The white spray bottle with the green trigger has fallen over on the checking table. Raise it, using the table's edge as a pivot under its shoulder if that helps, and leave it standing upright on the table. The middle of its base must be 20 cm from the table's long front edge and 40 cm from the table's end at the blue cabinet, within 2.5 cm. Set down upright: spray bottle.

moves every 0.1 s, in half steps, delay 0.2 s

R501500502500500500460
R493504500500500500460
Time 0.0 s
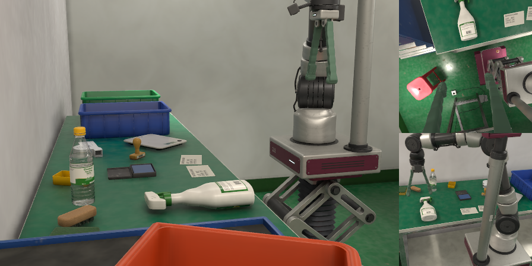C512 R576524522500600499481501598096e601447605

R477510500500500500460
R454518499500500500465
R435526497502500499500
R420534498
R410538498500500497500
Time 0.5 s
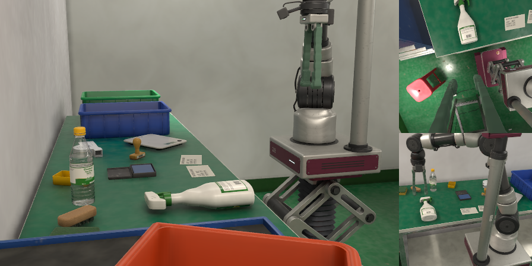C512 R569527522501600500481500598042e599447604

R406542498
R406544498
R409546499500498500500
R409548499
R408552497499500498500
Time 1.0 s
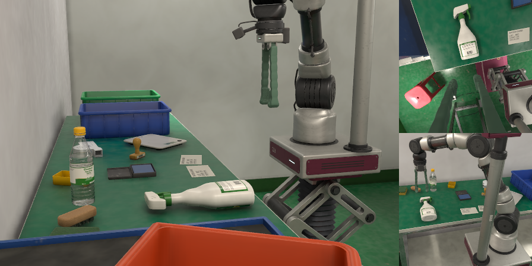C512 R543539521503600500481500598042e588453595

R410552498500500497500
R412556499
R416558498
R420562500500500500500
R422566499
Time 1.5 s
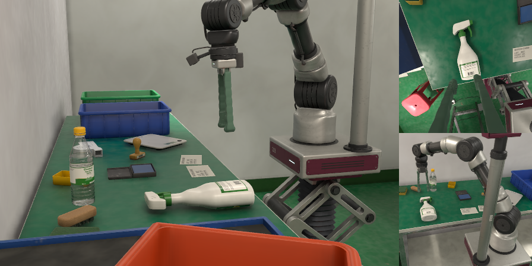C512 R515555519506600501480500598042e568467583

R424572500500498500500
R430576500499498498500
R444574502
R458568501500500500500
R474552499
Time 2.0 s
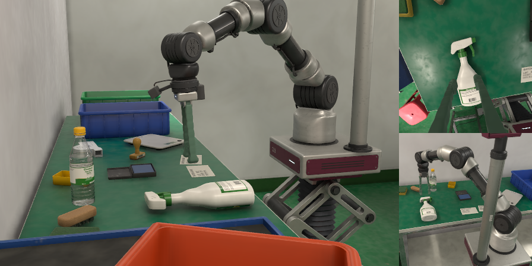C512 R495573519508600502479500598042e554481577

R486538501
R494522502
hold
hold
hold
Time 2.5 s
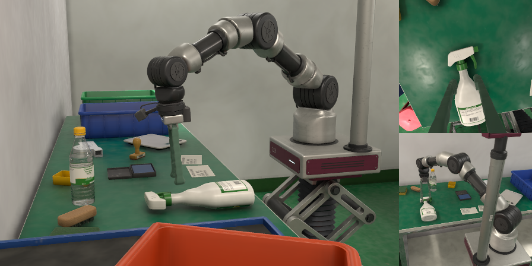C512 R489585519509600502479500598042e547492575

hold
hold
R507496502
hold
R506498501
hold
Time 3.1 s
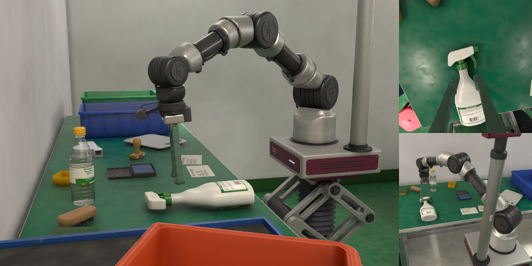C512 R489584519508600502479500598042e547491575

hold
R504518499
R502540496
R505554496
R507554500
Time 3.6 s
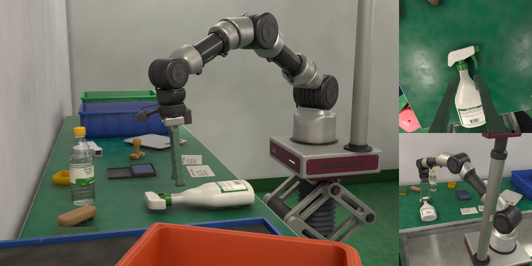C512 R489587519508600502479500598042e547492574

R507542502
R507536502
R506522501
R506510501
R505504504
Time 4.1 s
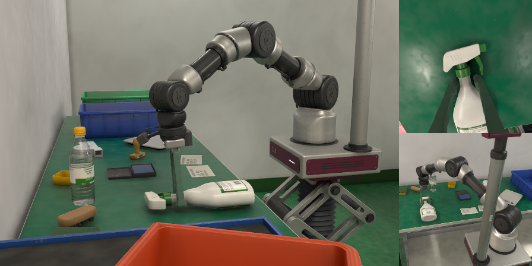C512 R490600518508600502479500598042e545498572

hold
hold
R504498502500500500460
R504498502500500500460
R504498502500500500460
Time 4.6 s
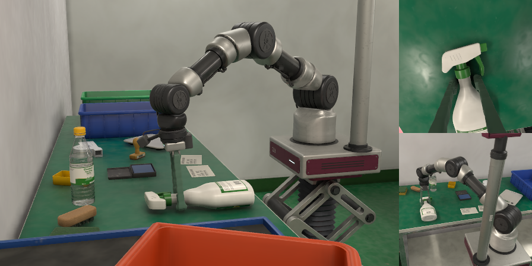C512 R490601518508600502479500598042e545498572

R504498502500500500472
hold
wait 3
R506484501498500507500
R510468500497498512500
R516446498496496521500
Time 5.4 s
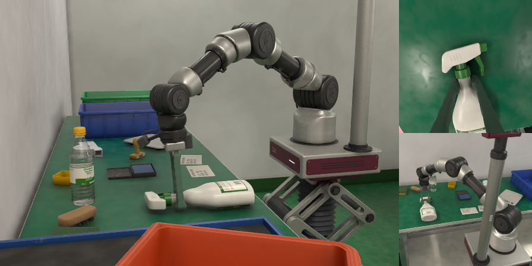C512 R490601518508600502479500598027e546496572

R520434497495496524500
R532428489494488525500
R538428481492482526500
R544432479492478526500
R548440477492474523500
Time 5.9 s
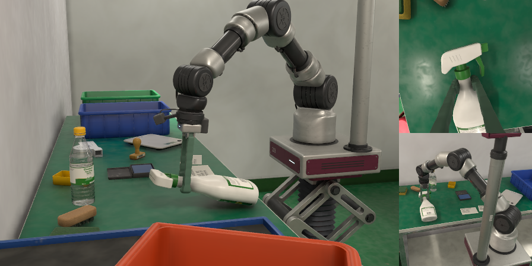C512 R494588517489599497474500596028e558481574

R547446479492472519500
R550452483490472517500
R550458487489472516500
R550462490489470516500
R550468493488470514500
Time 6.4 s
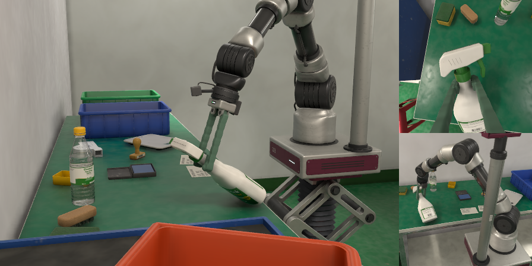C512 R507573511468593481448500585028e578462583

R550470500487472512500
R551472504487472512500
R548474507486472511500
R546478511486472511500
R545480513483470510500
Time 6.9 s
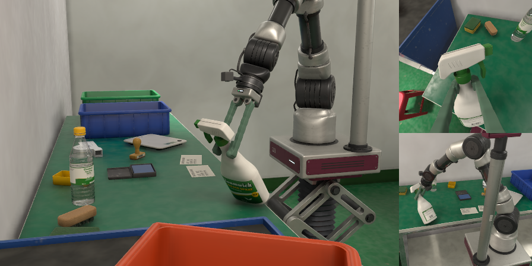C512 R519565510463584459426500567028e587453594

R542484516481470512500
R539484518480472510500
R537486522482472509500
R535486523480472507500e440506540
R531484527479472508500e446508531
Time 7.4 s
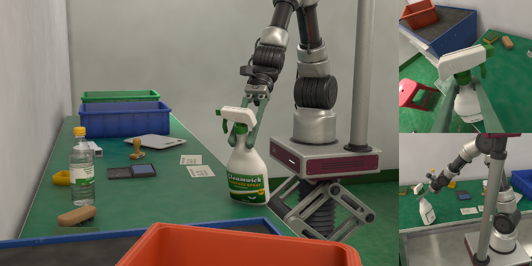C512 R528561514468571438412501547028e585449606

R530484533478472507500e443514531
R522482536476474505500e439516529
R521480537478474504500
R515478534480476503500
R511480532481480502500
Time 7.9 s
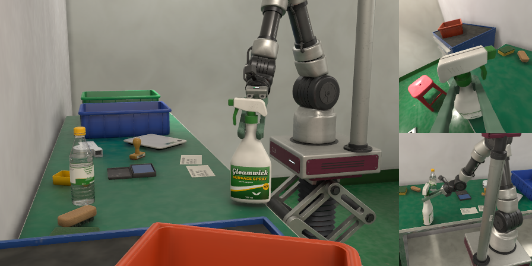C512 R535557523481553417403501522028e578448617

R507482525484486502500
R503486518488490501500
R504490509
hold
R504496499498500501500
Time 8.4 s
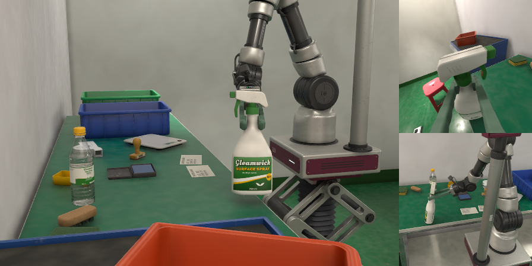C512 R537552530496538408400501505027e570450623

R504496499
hold
R502494503
R490492507500506500500
R474492515503512500500
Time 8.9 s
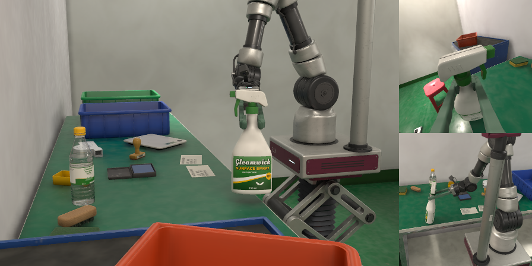C512 R537552530496538407400501505027e570450623

R455490524504518499500
R439486531504524499500
R425486537506526498500
R416488541506528498500
R414490542507528500500
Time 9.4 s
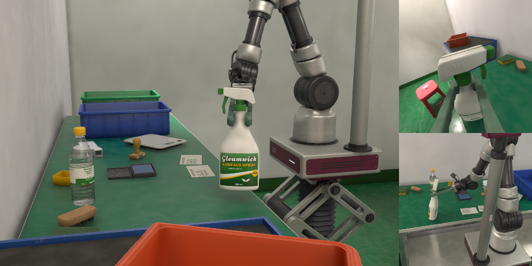C512 R524551536482541411402502520027e574448626

R414492545507528500500
R415496544506526498500
R417500543506526498500
R428510537504522499500
R443516531504518499500
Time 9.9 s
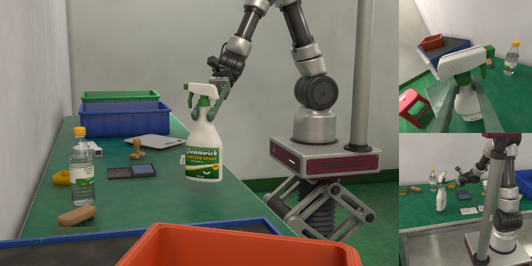C512 R499550548461548421410501544027e573448628

R466524521502512499500
R484528509500506500500
R498526504
R506518501502500499500
R507510500
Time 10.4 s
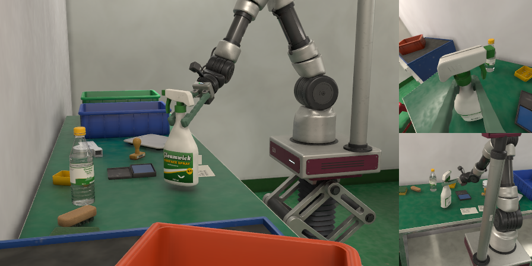C512 R487557553452549427417500555027e565452626

R506504501
hold
hold
R504496502
hold
